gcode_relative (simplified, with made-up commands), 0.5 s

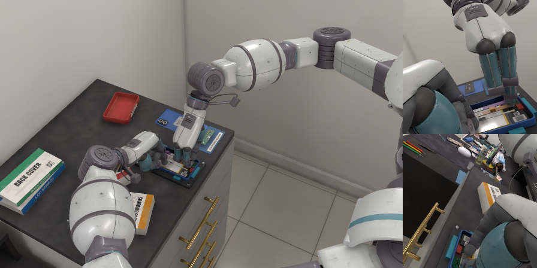R 623 -62 940, 1 0 -100, 7 100 0, 0, tips 21 43 153, 24 72 155, 8 54 92. L 698 -26 928, -24 -39 -89, -11 92 -38, 0, tips 29 -55 100, 27 -56 152, 9 -54 93. Base. Camera 218 628 1911, 32 -60 -73, -88 -47 0

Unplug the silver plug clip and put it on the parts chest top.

T1 G91 G1 X-0.5 Y-0.5 Z-7.3 A0.0 B0.0 C0.0 S0.5
T2 M100 (index) 1.1 4.5 -1.7
